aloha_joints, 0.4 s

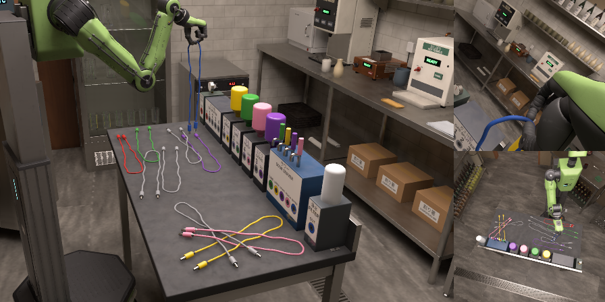R joints 39 -5 122 -108 -5, 579 -120 470, 27 3 -96, 96 10 28, 0, tips 18 35 107, 20 52 109, 6 44 65, -10 42 57. Torso joints 921. Base. Camera -400 -1655 845, 54 73 -42, 81 -58 4
[0.684, -0.088, 2.125, -1.889, -0.085, 0.00, 0.018, 0.035, 0.107, 0.020, 0.052, 0.109, 0.006, 0.044, 0.065, -0.010, 0.042, 0.057, 0.921, 0.000, 0.000, 0.000]

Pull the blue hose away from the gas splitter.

[0.685, -0.088, 2.126, -1.889, -0.085, 0.00, 0.018, 0.040, 0.105, 0.020, 0.048, 0.106, 0.006, 0.044, 0.064, -0.010, 0.042, 0.058, 0.921, 0.000, 0.000, 0.000]
